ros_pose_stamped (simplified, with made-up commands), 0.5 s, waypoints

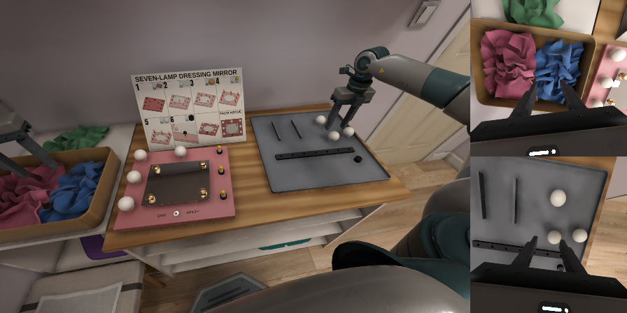R 549 -615 88, 0 1 -100, -20 -98 -1, 58. L 611 411 156, 0 0 -100, 12 -99 0, 60. Base. Head -19 49. Camera 128 -26 576, 62 -21 -76, -33 -95 0
right_pose: {position: {x: 0.5494, y: -0.6155, z: 0.0875}, orientation: {x: -0.995, y: 0.099, z: 0.000, w: 0.004}}
right_gripper: {position: 0.0582}
left_pose: {position: {x: 0.6110, y: 0.4110, z: 0.1563}, orientation: {x: -0.998, y: -0.059, z: 0.000, w: 0.001}}
left_gripper: {position: 0.0598}
base: {forward: 0.0000, left: 0.0000, turn_left: 0.000}
head: {pan: -0.331, tilt: 0.856}

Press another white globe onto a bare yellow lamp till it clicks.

right_pose: {position: {x: 0.5470, y: -0.6332, z: 0.0697}, orientation: {x: -0.995, y: 0.099, z: -0.002, w: -0.001}}
left_pose: {position: {x: 0.6111, y: 0.4110, z: 0.1561}, orientation: {x: -0.998, y: -0.059, z: 0.000, w: 0.001}}
